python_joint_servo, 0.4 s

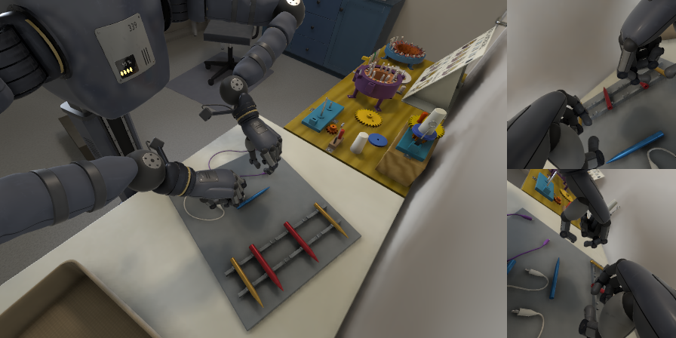R joints 102 55 -130 133 12 -34 73, 448 -116 105, 27 10 -96, 63 73 26, 8, tips 17 30 106, 18 63 107, 6 43 75, -10 40 66, -22 39 59. L joints 87 33 -114 127 11 -64 99, 479 10 105, 29 -17 -94, -86 38 -34, 8, tips 18 -30 106, 18 -64 108, 6 -44 74, -10 -40 66, -22 -39 59. Torso joints 682. Base. Camera 608 -390 603, -24 60 -76, 89 44 7
right.servo_j([1.779, 0.968, -2.274, 2.323, 0.203, -0.595, 1.268])
right.gripper.move(0.008)
right.move_thumb(0.017, 0.030, 0.106)
right.move_index(0.018, 0.063, 0.107)
right.move_middle(0.006, 0.043, 0.075)
right.move_ring(-0.010, 0.040, 0.066)
right.move_little(-0.022, 0.039, 0.059)
left.servo_j([1.524, 0.572, -1.998, 2.210, 0.185, -1.123, 1.732])
left.gripper.move(0.008)
left.move_thumb(0.018, -0.030, 0.106)
left.move_index(0.018, -0.064, 0.108)
left.move_middle(0.006, -0.044, 0.074)
left.move_ring(-0.010, -0.040, 0.066)
left.move_little(-0.022, -0.039, 0.059)
torso.move(0.682)
base.move(0.000, 0.000, 0.000)

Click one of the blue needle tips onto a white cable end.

right.servo_j([1.695, 0.980, -2.236, 2.322, 0.222, -0.606, 1.225])
right.gripper.move(0.010)
right.move_index(0.018, 0.065, 0.107)
right.move_middle(0.006, 0.044, 0.074)
right.move_ring(-0.010, 0.040, 0.067)
right.move_little(-0.021, 0.039, 0.059)
left.servo_j([1.501, 0.560, -2.011, 2.177, 0.203, -1.097, 1.729])
left.move_index(0.018, -0.063, 0.108)
left.move_middle(0.006, -0.044, 0.075)
left.move_little(-0.021, -0.039, 0.059)
torso.move(0.681)
